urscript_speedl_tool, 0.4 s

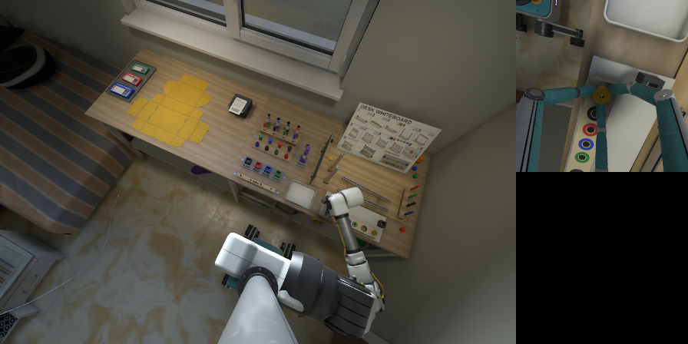R 377 1206 242, -1 100 0, 65 1 76, 20, tips 0 -17 199, 14 8 199, -15 7 199. Base. Camera 1254, 0 93 36, 100 1 0

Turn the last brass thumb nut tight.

speedl(in_tool([-0.002, 0.000, 0.001, 0.00, 0.00, 2.10]), a=5)
rq_move(247)
set_thumb([0.000, 0.000, 0.000])
set_index([0.000, 0.000, 0.000])
set_middle([0.000, 0.000, 0.000])
set_base([0.000, 0.000, 0.000])
